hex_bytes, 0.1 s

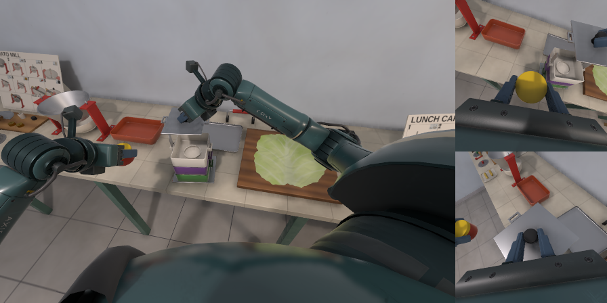R -130 344 471, -60 71 37, 53 1 85, 27. L -289 372 345, 7 71 70, 99 0 -10, 56. Base. Head -29 47. Camera 613, 0 73 68, 100 0 0

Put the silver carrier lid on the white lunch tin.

800800800800800800FFF8608BD8C97E27F7821817800800800800800
